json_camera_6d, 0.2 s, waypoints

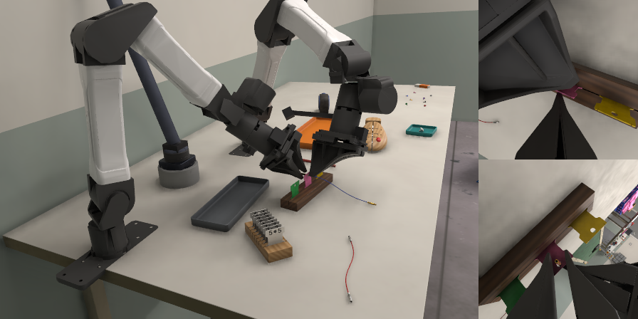R 136 29 893, 84 53 10, 46 -81 37, 15. L 161 26 876, -24 97 3, 56 11 82, 0. Camera 409, -7 -93 -37
{"right": {"position": [0.136, 0.029, 0.893], "rotation": [-0.278, 0.261, 0.925, 0.465, -0.806, 0.367], "gripper": 0.015}, "left": {"position": [0.161, 0.026, 0.876], "rotation": [-0.796, -0.215, 0.566, 0.556, 0.111, 0.824], "gripper": 0.000}}

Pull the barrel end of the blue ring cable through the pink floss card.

{"right": {"position": [0.136, 0.029, 0.893], "rotation": [-0.278, 0.261, 0.925, 0.465, -0.806, 0.367], "gripper": 0.000}, "left": {"position": [0.161, 0.026, 0.876], "rotation": [-0.796, -0.216, 0.566, 0.555, 0.111, 0.824], "gripper": 0.000}}
